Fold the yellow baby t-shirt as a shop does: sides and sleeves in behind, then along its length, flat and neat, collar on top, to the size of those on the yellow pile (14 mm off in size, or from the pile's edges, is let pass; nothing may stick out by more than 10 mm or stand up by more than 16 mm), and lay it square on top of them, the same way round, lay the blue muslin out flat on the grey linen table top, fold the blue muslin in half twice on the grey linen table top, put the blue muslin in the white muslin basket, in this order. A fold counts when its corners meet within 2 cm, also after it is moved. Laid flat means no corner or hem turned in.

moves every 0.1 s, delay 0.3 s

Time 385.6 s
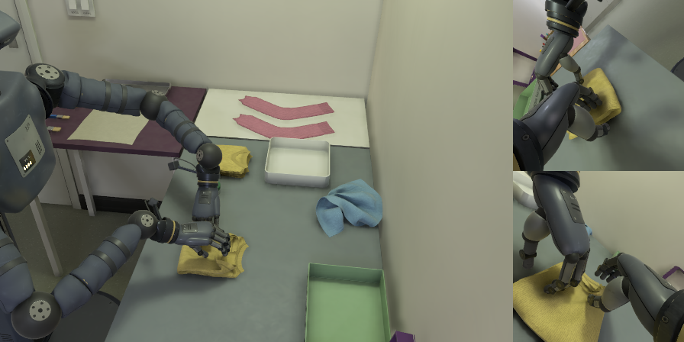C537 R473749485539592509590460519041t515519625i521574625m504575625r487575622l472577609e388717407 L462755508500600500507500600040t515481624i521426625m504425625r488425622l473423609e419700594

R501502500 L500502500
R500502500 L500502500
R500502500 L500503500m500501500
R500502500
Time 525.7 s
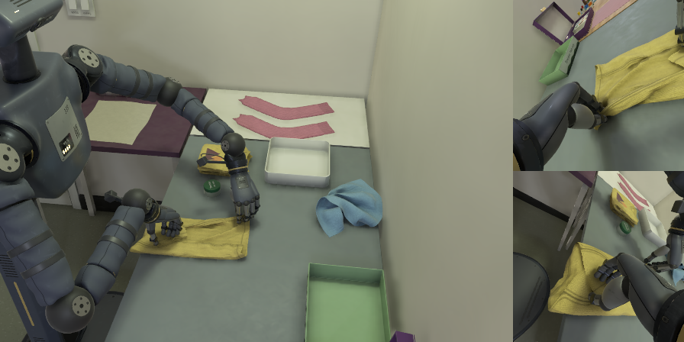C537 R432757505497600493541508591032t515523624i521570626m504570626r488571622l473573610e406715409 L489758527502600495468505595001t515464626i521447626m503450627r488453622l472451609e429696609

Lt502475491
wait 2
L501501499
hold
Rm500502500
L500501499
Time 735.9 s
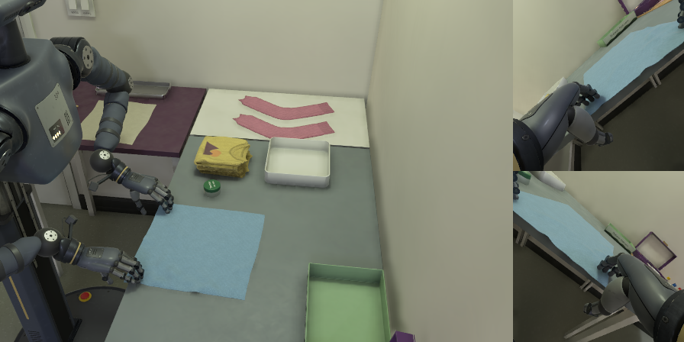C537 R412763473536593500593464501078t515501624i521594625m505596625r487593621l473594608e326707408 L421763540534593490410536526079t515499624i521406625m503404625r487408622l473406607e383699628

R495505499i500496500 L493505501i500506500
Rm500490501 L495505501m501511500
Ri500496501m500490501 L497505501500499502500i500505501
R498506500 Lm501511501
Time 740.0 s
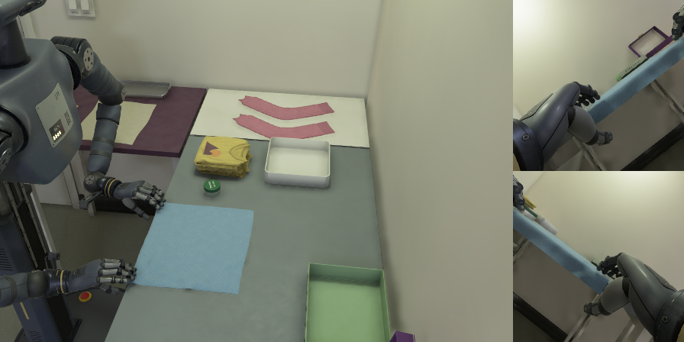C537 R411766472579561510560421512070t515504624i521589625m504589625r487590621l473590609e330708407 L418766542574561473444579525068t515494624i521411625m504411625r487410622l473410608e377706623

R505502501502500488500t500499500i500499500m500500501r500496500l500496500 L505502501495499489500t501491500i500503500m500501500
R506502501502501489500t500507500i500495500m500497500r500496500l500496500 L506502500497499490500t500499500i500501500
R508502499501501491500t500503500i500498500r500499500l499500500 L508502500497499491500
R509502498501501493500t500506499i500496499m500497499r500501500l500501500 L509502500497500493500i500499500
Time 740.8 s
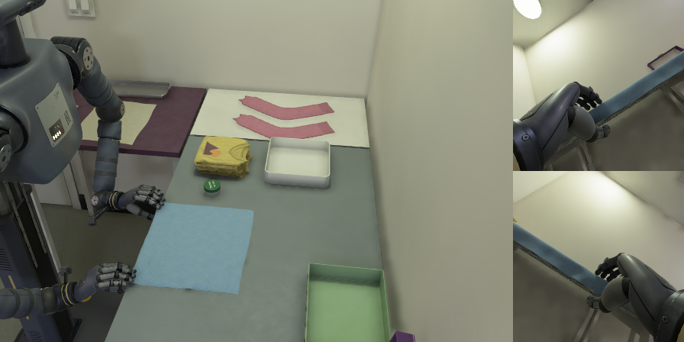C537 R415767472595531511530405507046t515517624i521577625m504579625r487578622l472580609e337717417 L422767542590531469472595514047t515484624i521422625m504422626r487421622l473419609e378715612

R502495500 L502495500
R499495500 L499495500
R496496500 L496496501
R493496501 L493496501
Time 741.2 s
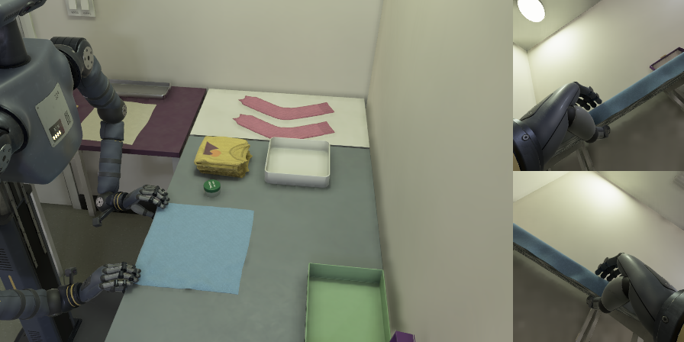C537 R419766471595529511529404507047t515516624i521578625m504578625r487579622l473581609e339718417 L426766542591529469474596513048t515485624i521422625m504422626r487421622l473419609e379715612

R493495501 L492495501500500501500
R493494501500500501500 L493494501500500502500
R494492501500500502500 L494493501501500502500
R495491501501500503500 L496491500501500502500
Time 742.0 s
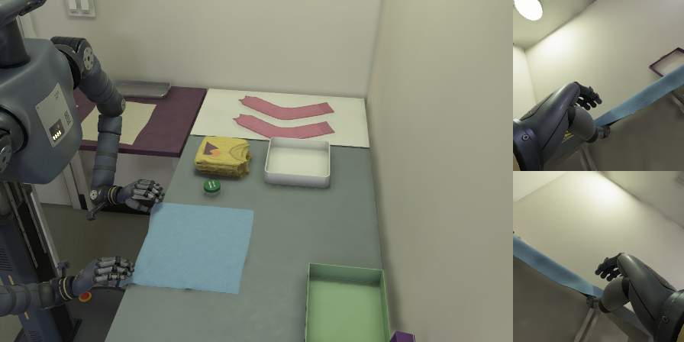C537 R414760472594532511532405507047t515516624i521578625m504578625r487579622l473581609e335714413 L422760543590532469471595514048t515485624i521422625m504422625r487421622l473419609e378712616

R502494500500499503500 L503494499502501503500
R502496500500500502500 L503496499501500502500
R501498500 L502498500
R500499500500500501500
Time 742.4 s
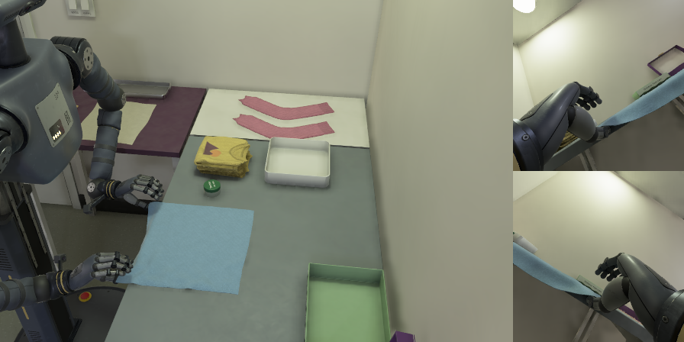C537 R414757472592538511537408508047t515516624i521578625m504578625r487579622l473581609e333711409 L421757543587538470465592516048t515485624i521422625m504422625r487421622l473419609e378708620

hold
hold
R500501500500500499500t500504500i500496500m500496500r500496500l500497500 L500501500499500500500t500496500i500504500m500505500r500505500l500505500
R499503500t500505500i500495500m500495500r500495500l500496500 L500502501t500495500i500505500
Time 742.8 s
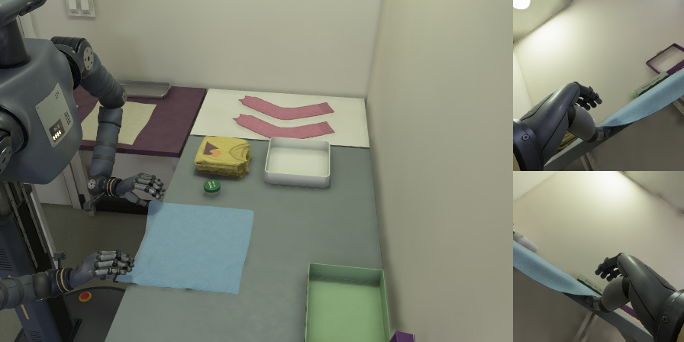C537 R414756472591540511540409508047t515516624i521578625m504578625r487579622l473581609e333710408 L422756542587540470463591517048t515485624i521422625m504422626r487421622l473419609e378707621

R499503500500500500500t500505500i500495500m500495500r500495500 L500502501i500505500m500505500r500505500l500505500
R500502500500500501500t500505500i500495500m500495500r500495500l500496500 L500502501500500501500t500496500i500505500m500505500r500506500l500505500
R501502500500500502500i500495500m500495500r500495500l500496500 L500502500500500502500t500497500i500505500m500505500r500506500l500505500
R501502499t500504500i500495500m500495500r500495500l500496500 L500502500t500497500i500505500m500505500r500506500l500505500
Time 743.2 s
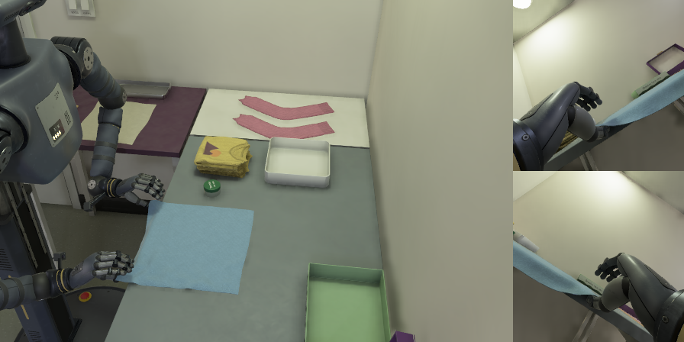C537 R414756472591540511539408508042t515519625i521575625m504575625r487576622l473578609e333711408 L422756543587540470463592516042t515482624i521425625m504425626r487425622l473423609e378707621

R500502499500500501500t500504500i500495500m500495500r500495500l500496500 L500502500500500501500t500496500i500505500m500506500r500506500l500505500
R499502499500500502500t499505500i500495500m500495500r500495500l500496500 L500502501500500502500t500496500i500505500m500506500r500506500l500505500
R499502500t499505500i500495500m500495500r500495500l500495500 L500502501t500496500i500505500m500506500r500506500l500505500
R499502500500500501500t500505500i500495500m500495500r500495500l500495500 L499502501501500502500t500496500i500505500m500506500r500506500l500505500
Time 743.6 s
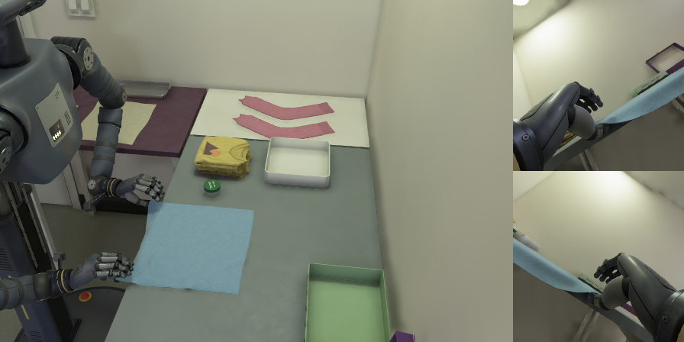C537 R414757472590541511541409508031t516523625i521569625m504569625r487570622l473574609e333711408 L422757543586541470462591516032t515478624i521431625m504431626r487431622l473429609e378707621

R500502500501500502500t500505500i500495500m500495500r500495500l500495500 L499502500t500496500i500505500m500506500r500506500l500505500
R499502500t500505500i500495500m500495500r500495500l500495500 L499502500500500501500t500496500i500505500m500506500r500506500l500505500
R499502499500500502500t500505500i500495500m500495500r500495500l500494500 L499503500500500502500t500496500i500506500m500506500r500506499l500505500
R499503499t500505500i500495500m500495500r500495500l500494500 Lt500495500i500506500m500506500r500506499l500505500
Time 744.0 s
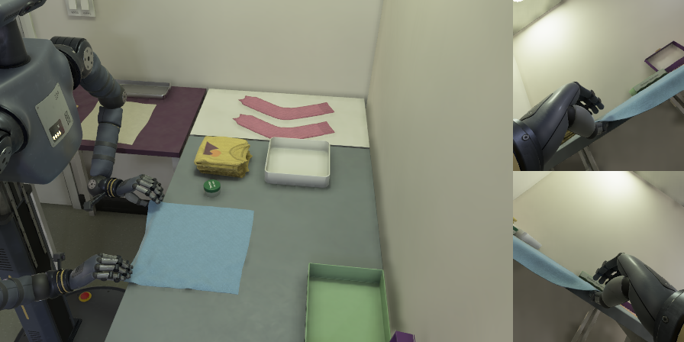C537 R414758472589543511543410508019t515529625i521563625m504563625r488563622l472568609e333710408 L422758543585544470459590516020t515474624i521437626m504439626r487439622l472435609e378707621

R499502500t500505500i500495500m500495500r500495500l500494500 L499502501t500495500i500506500m500506500r500506500l500505500
R498502500t500505500i500494500m500495500r500495500l500494500 L498502501t500495500i500506499m500506499r500505500l500505500
R499502500t500505500i500494500m500495500r500495500l500494500 L498502500t500495500i500506499m500505499r500505500l500505500
R499502500t500506500i500494499m500495500r500495500l500494500 L499502500t500495500i500505499l500505500
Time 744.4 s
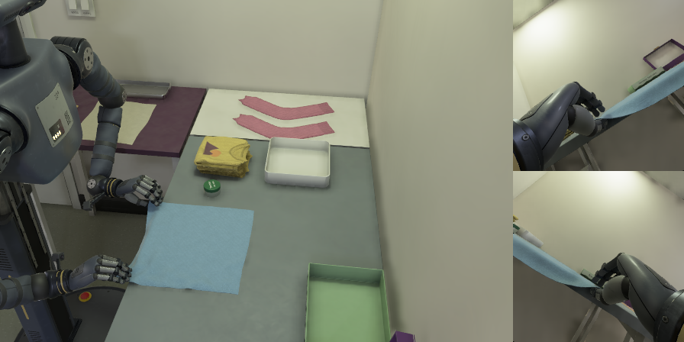C537 R414760471588546511545411507006t515535625i521557626m504557625r487557622l472561610e332710408 L422759543584546470457589516008t515469624i521444626m504446626r487447621l472442609e378707622

Rt500508499i500494498m500494499r500495500l501494500 Lt500495500i500504499m500502500l501505500
Rt500507499i500496499m500497499r500496500 Lt500493500
Rt500511496i499493498m500496498 Lt500492500
Rt501517494i498490496m501495497 Lt500493498m500502499
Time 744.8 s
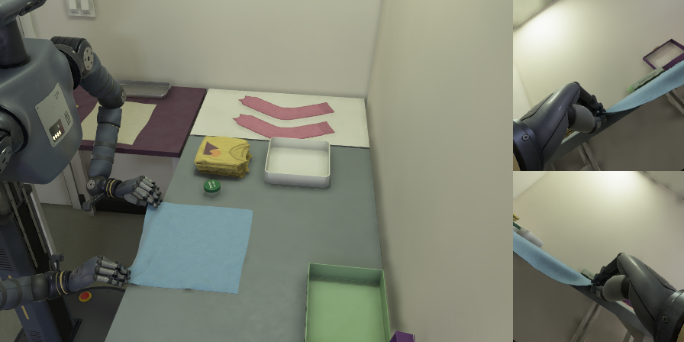C537 R413760471588546511545411507000t515538626i521552626m504552626r487551622l472553610e332710408 L421760543584546470457589516000t515464625i521450626m504452625r487453622l472448609e377707621

Rt501521492i498487495m501494497 Lt501486495i499508497m501504498
Lt502481492i498512496m501506497
Lt502479492
hold
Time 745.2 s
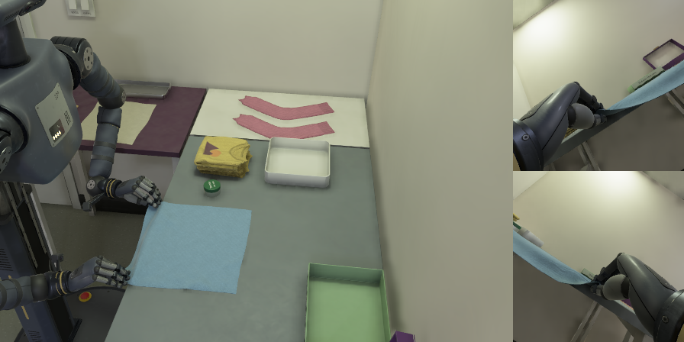C537 R413761471588546511545411507000t515538626i521550626m504550626r487547622l473549610e332710408 L421760543584546470457589516000t515462626i522449626m504452626r487453622l473451609e377707621

hold
R501497500500500502500 L500497500500500502500i499510496
R501493500501500504500 L501494500500500503500
R501489500501500505500 L502489499501500505500
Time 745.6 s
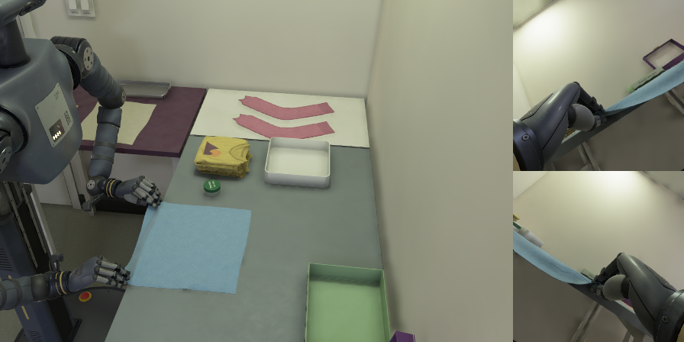C537 R413760471588546511545411507000t515539626i520550626m504550626r487547622l473549610e332710408 L421760543584546470457589516000t514463626i521451625m504453626r487453622l473451609e377707621

R503485500501500506500e492490492 L503485499501500506500
R505483499501501507500 L505482500500500507500
R507481498501501508500 L508481500500500508500
R510481499501500508500 L510481499501499508500
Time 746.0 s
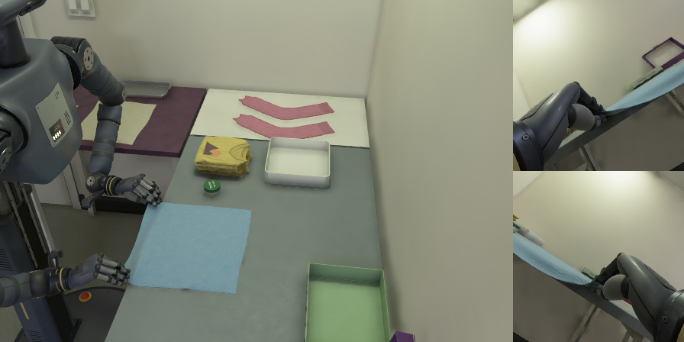C537 R413758471586550512550413506000t515539626i521550626m504549626r487547622l473549610e331708406 L421758543581550470453587517000t514463626i521451625m504453626r487453622l473451609e378705624

R511482499501500507500 L511482498501499507500
R512482498501501506500 L512483498500500507500
R513483498501501507500 L513483499500500507500
R513484499501501507500 L513484499501499507500
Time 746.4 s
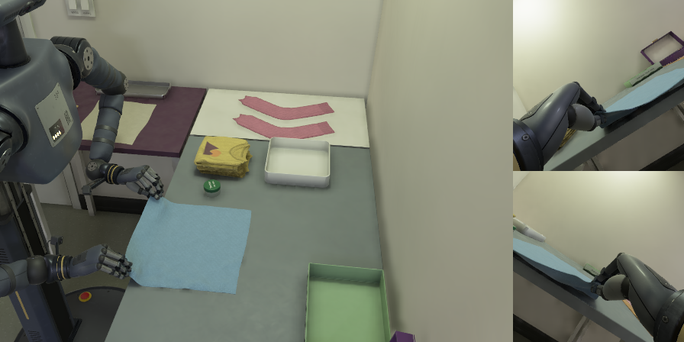C537 R416750471579560512560420505000t515539626i521550626m504549626r487547622l473549610e329704402 L424750543575560471443580517000t514463626i521451625m504453626r487453622l473451609e379699629

R513485499501501507500 L513485499501499507500
R514485498501500507500 L514485499501500506500
R515485498501500507500 L514485498501500507500e511490505
R515485498501501507500 L515485498501499507500
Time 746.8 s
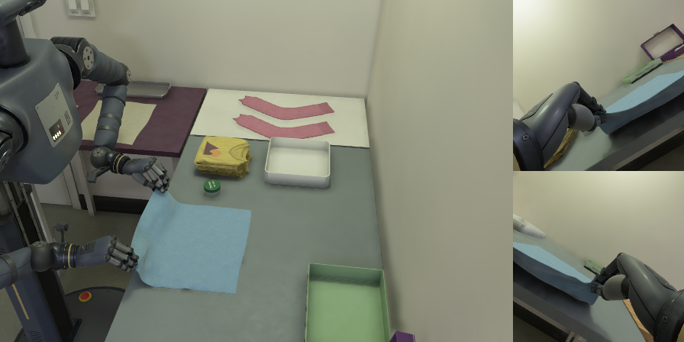C537 R422743471573568512568427503000t515539626i521550626m504549626r487547622l473549610e328702400 L429743542568568473434573517000t514463626i521451625m504453626r487453622l473451609e382694633

R515485498501501507500 L515485498500499507500
R515485498501501508500 L515485499500499508500
R516485498501501508500 L515485498501500509500
R517486498501500509500 L517486498501500509500
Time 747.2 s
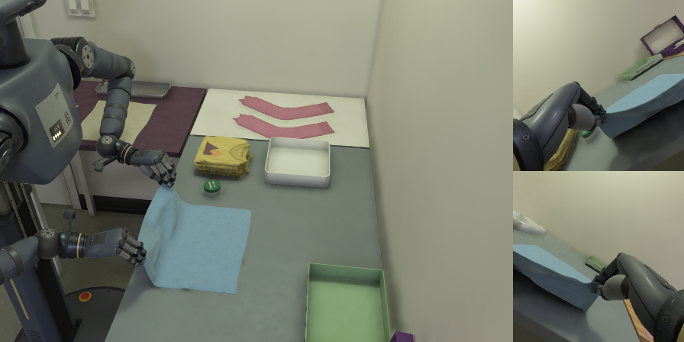C537 R428737470565575512576435501000t515539626i521550626m504549626r487547622l473549610e331702399 L436737542561575474427565518000t514463626i521451625m504453626r487453622l473451609e386689635

R518487498501500509500 L519487498501499509500
R519489498501501510500 L520488497501499509500
R520490498501501510500 L520490497501499510500
R521492498501500511500 L521492498502500510500
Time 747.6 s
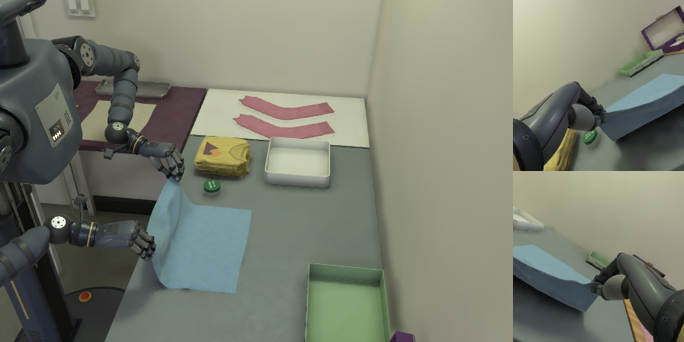C537 R435730469555582513583444500000t515539626i521550626m504549626r487547622l473549610e339704397 L442731541550583475418555518000t514463626i521451625m504453626r487453622l473451609e390685636

R522494498502500511500e538502498 L522493498502500511500
R523496498502501511500e537501500 L523496498501499511500
R523499497501501512500 L523499497501499511500
R523501497501501512500 L523502497502499512500
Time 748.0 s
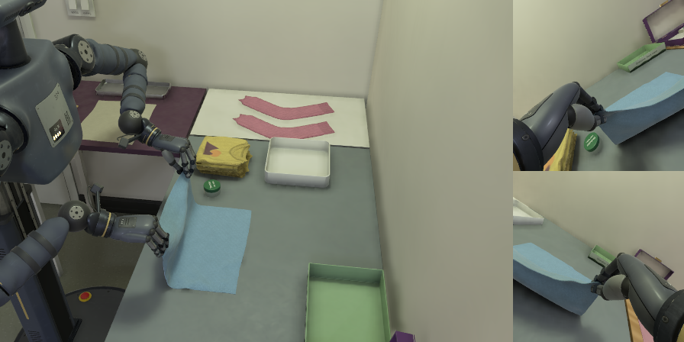C537 R443726468542590514591458499000t515540626i521551626m504549626r487547622l473549610e354707397 L451726540538590477411542518000t514463626i521451625m504453626r487453622l473451609e397683635

R522503498501500512500 L522504498502500513500e522495491
R522505498501500513500 L522505498501500513500e522493491
R522507497502501513500 L522507497501499513500
R521508497502501513500 L521508497502499513500
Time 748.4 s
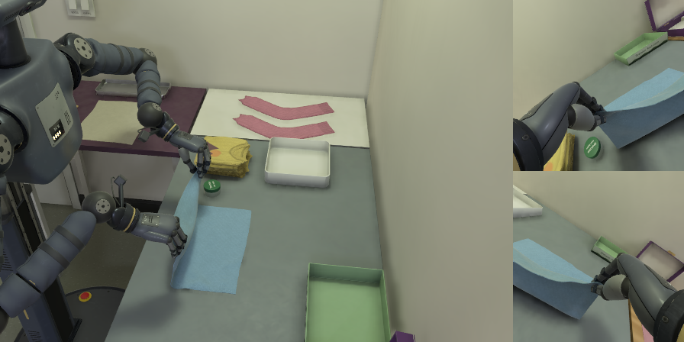C537 R453726467526595515597475497000t515540625i521551626m504549626r487547622l473549610e369707398 L461726539522595480405526518000t514463626i521452625m504453626r487453622l473451609e406682632

R520509497501501513500 L520509498502500513500
R520510498501500513500 L519510498502500513500
R519511499501500513500 L518511498502499513500
R517512498501501513500 L517512498502499513500
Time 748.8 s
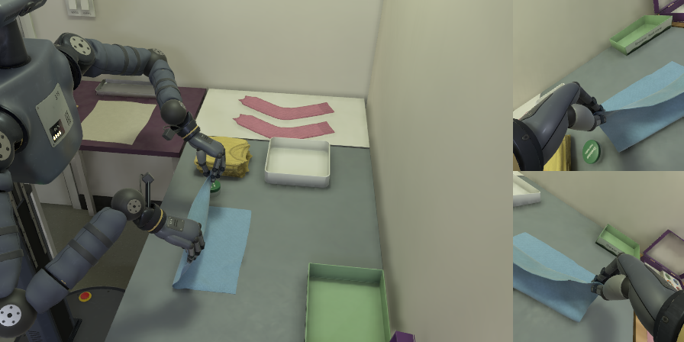C537 R462729466506598517600495496000t515540625i521551626m504549626r487547622l473549610e382707401 L470729538502598482402506517000t514463626i521452625m504453626r487453622l473451609e416680627

R516513498501501513500 L516512498502499513500
R516512498501500513500 L516512498502500513500
R515512498501500513500 L515513498502500513500
R514513498501501513500 L514513499502499513500
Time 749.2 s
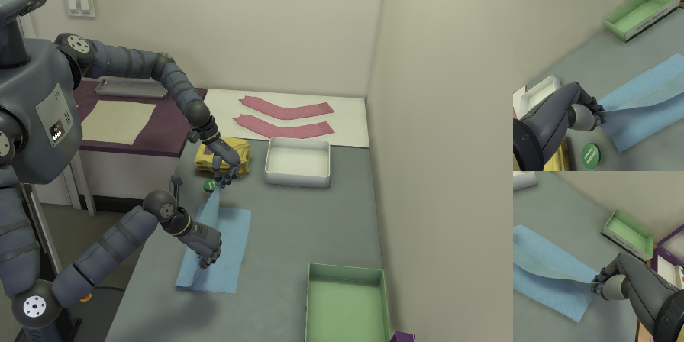C537 R469734465486597519599515495000t515540625i521551626m504549626r487547622l473549610e393706406 L477734537482597485403485517000t514463625i521452625m504453626r487453622l473451609e423681621

R513513499501501513500 L513513499502499513500
R512513499501500512500 L512514498502500512500
R512514499501500512500 L512514498502500512500
R510515498500500512500 L510514499502500512500
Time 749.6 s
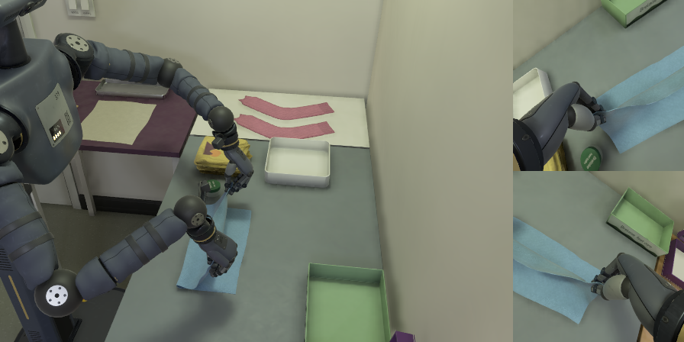C537 R475740465466592521593535495000t515540625i521551626m504549626r487547622l473549610e403705412 L483739536463592487408465515000t514463625i521452625m504453626r487453622l473451609e431682612

R509515499500500512500 L509515499502500512500
R507515499501501512500 L508515499502500511500
R506514499501501511500 L506515499503500511500
R504513500500500509500 L503514500503499510500
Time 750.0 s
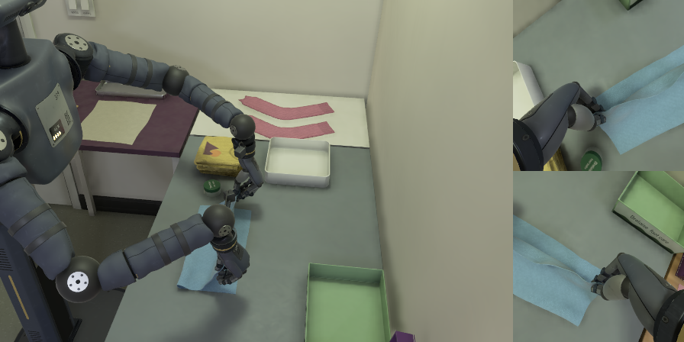C537 R480746464449583522585553496000t515540625i521551626m504549626r487547622l473549610e412702419 L487745536446583489416447514000t514463625i521452625m504453626r487453622l473451609e437683602

R502512500500500508500 L502512500502499508500
R500509500500500506500 L501508500501500505500
R500505500500500504500 L500505500500500503500
hold
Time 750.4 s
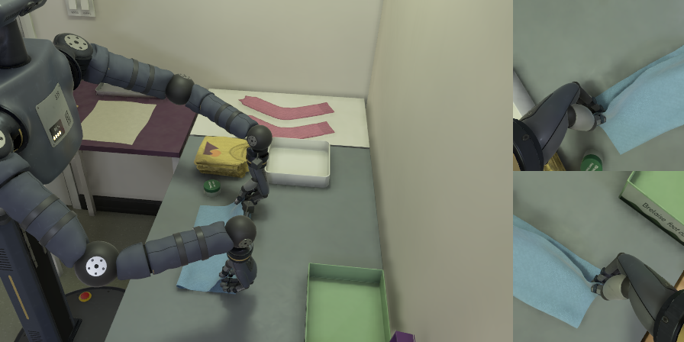C537 R482752464436573523574567496000t515540625i521551626m504549626r487547622l473549610e419699427 L490752536432573492427433512000t514463625i521452625m504453626r487453622l473451609e441685591

R499501500 L499501500501500501500
hold
hold
hold
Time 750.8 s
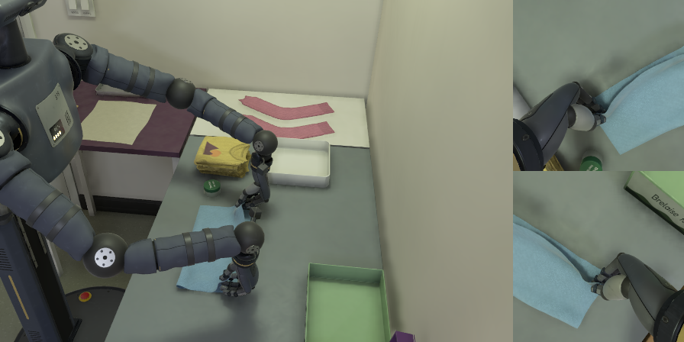C537 R482754464431568523570572496000t515540625i521551626m504549626r487547622l473549610e422697430 L490754536428569492431429511000t514462625i521452625m504453626r487453622l473451609e443685586

R499497500500500499500 L499496500499500498500
R497493500500500498500 L498493501499500497500
R494489501500500496500 L495489501499500496500
R492486501500500494500 L493484501499500495500e496493521
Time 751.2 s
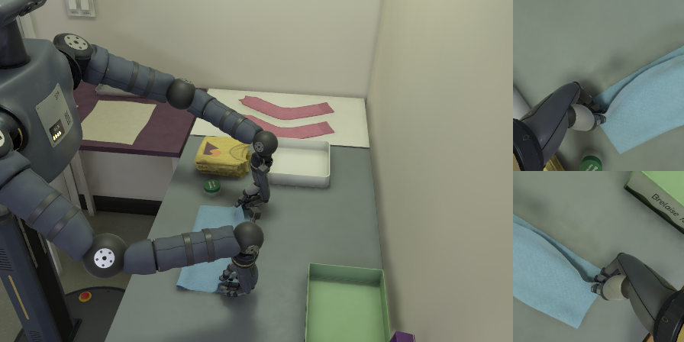C537 R482754464431569523570572496000t515540625i521551626m504549626r487547622l473549610e422697430 L489754536427568492431428511000t514462625i521452625m504453626r487453622l473451609e443685586

R490483500500499493500 L491482501499500493500
R488482501500499493500 L490481501498500492500
R486482502500500493500 L488481502498501493500
R486483502500500493500e485503482 L487481502498501493500
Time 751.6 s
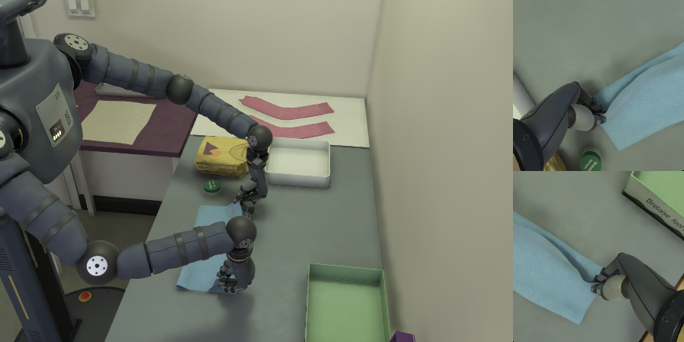C537 R480750464435573523574567496000t515540625i521551626m504549626r487547622l473549610e418700425 L488750536432573491427433512000t514463625i521452625m504453626r487453622l473451609e441684593

R485484501500499493500 L486482502498500493500
R484485501500499493500 L485483502499500493500
R484486502500500493500 L484484502499500493500
R484486502500500492500 L483485502498501493500
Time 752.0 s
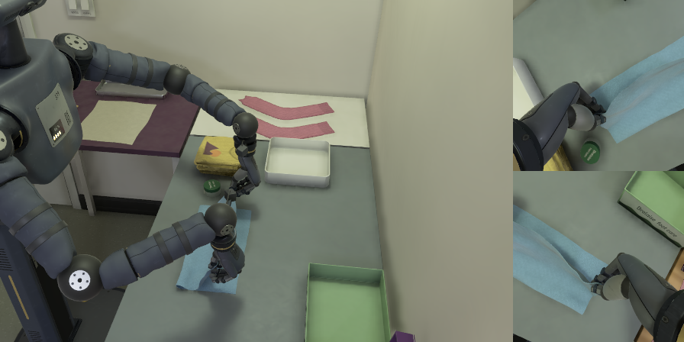C537 R474743465444580522581558496000t515540625i521551626m504549626r487547622l473549610e411702418 L483742536441580490419442514000t514463625i521452625m504453626r487453622l473451609e437681604

R483485502500499492500 L483485502498501493500
R481486502499499492500 L482484502498500492500
R481488502499499492500 L481486502499500492500
R481489502500499492500 L481489502499501492500
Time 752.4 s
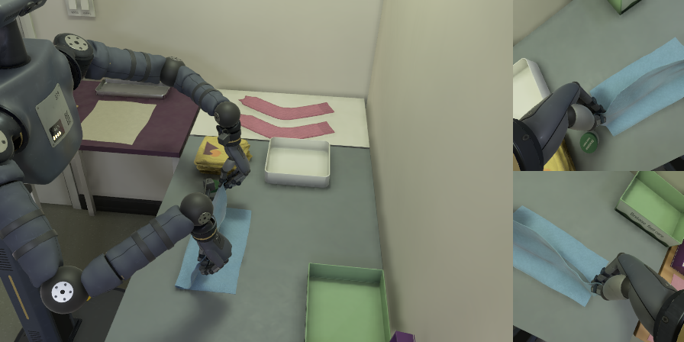C537 R468736466454586522588548497000t515540625i521550626m504549626r487547622l473549610e404704411 L477735537451586489413453516000t514463625i521452625m504453626r487453622l473451609e432679613

R482492502500500493500 L482491502498501493500
R482494502500500493500 L482493502498501493500
R482495502500499494500 L481495502499501494500
R483496502500499494500 L481496502499500494500
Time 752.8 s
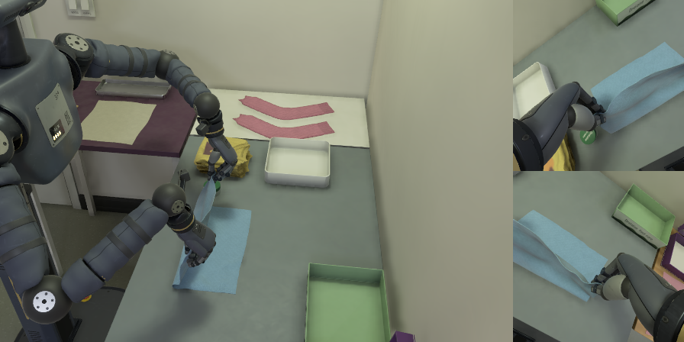C537 R460731466465592520593536498000t515540625i521550626m504549626r487547622l473549610e397704406 L469729538462592487408464517000t514463625i521452625m504453626r487453622l473451609e426677620

R486498502500500494500 L485497502499500494500
R490499501500500495500 L490498502499501495500
R499500500500500499500 L498500500500500499500e500496502
R507502499500500504500 L506502499501500504500
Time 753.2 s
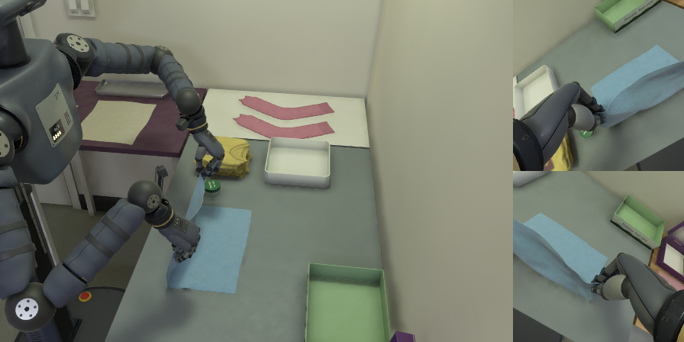C537 R452729467475595520597526498000t515540625i521550626m504549626r487547622l473549610e389705402 L461726539472595485405474519000t514463625i521452625m504453626r487453622l473451609e420676626

R513503498500500506500 L514502498501500506500
R516504498500500506500 L517503498501499506500
R517505498500500506500 L518503498501499505500
R517505498500501506500 L518504498501500505500
